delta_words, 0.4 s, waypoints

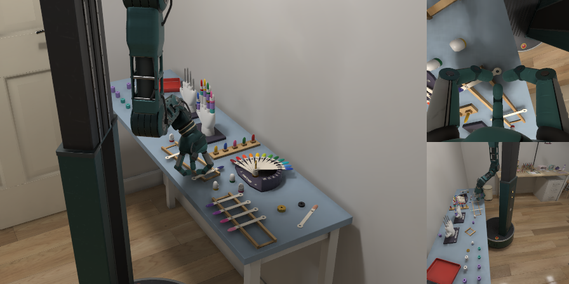R -73 1055 1600, 1 100 0, -92 1 40, 20, tips 0 -18 136, 16 9 136, -16 9 137. Base. Camera 1870, 0 50 86, 100 1 0

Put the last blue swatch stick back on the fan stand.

R right 2 down 25 tipaway 2 ccw 1 tipright 2 open 1t500501500i500500500m499500500 B500500500
